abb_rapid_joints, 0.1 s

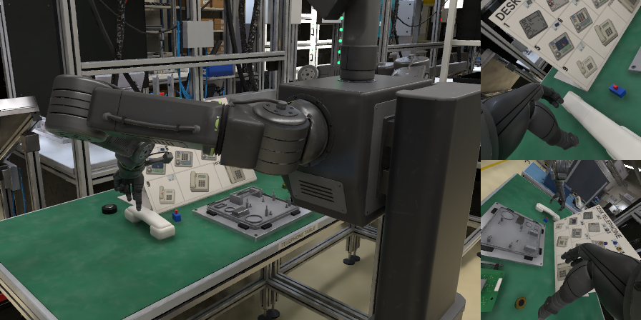R joints 124 75 -127 102 123 -56 -46, 480 -324 173, -1 0 -100, 50 87 0, 81, tips 13 -10 103, 18 89 104, 3 90 105, -11 90 102, -24 88 86. L joints 104 45 -124 105 61 -39 57, 559 160 76, -1 0 -100, -93 36 1, 60, tips 13 -3 105, 19 -76 106, 5 -76 106, -8 -34 56, -17 -33 50. Torso joints 755. Base. Camera -361 742 506, 66 -69 -29, -72 -69 0
T_ROB_R: MoveAbsJ [124.0,75.4,-127.3,101.8,122.7,-56.2,-45.8], vmax, fine, tool0;
T_ROB_R: g_MoveTo 80.6;
T_ROB_R: Set_thumb [12.6,-10.4,103.3];
T_ROB_R: Set_index [17.7,89.1,104.2];
T_ROB_R: Set_middle [3.3,89.6,105.2];
T_ROB_R: Set_ring [-10.5,90.0,102.1];
T_ROB_R: Set_little [-23.7,88.0,85.7];
T_ROB_L: MoveAbsJ [104.3,44.8,-123.9,105.1,60.5,-38.6,57.2], vmax, fine, tool0;
T_ROB_L: g_MoveTo 59.8;
T_ROB_L: Set_thumb [12.5,-3.3,104.9];
T_ROB_L: Set_index [19.4,-75.6,105.6];
T_ROB_L: Set_middle [5.1,-75.8,105.7];
T_ROB_L: Set_ring [-7.9,-33.5,55.5];
T_ROB_L: Set_little [-17.5,-32.7,50.2];
Set_torso [755.3];
Set_base [0.0,0.0,0.0];

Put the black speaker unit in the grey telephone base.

T_ROB_R: MoveAbsJ [124.0,75.5,-127.3,101.9,122.7,-56.2,-45.8], vmax, fine, tool0;
T_ROB_R: Set_thumb [12.5,-10.3,103.3];
T_ROB_R: Set_index [17.8,89.0,104.3];
T_ROB_R: Set_middle [3.3,89.5,105.3];
T_ROB_R: Set_ring [-10.6,89.9,102.2];
T_ROB_R: Set_little [-23.7,87.8,85.8];
T_ROB_L: MoveAbsJ [99.4,35.8,-120.0,82.1,83.6,-32.7,28.3], vmax, fine, tool0;
T_ROB_L: Set_thumb [12.6,-3.6,105.1];
T_ROB_L: Set_index [19.4,-75.8,105.5];
T_ROB_L: Set_middle [5.0,-75.0,105.7];
T_ROB_L: Set_ring [-8.0,-33.5,55.6];
T_ROB_L: Set_little [-17.3,-32.7,50.3];
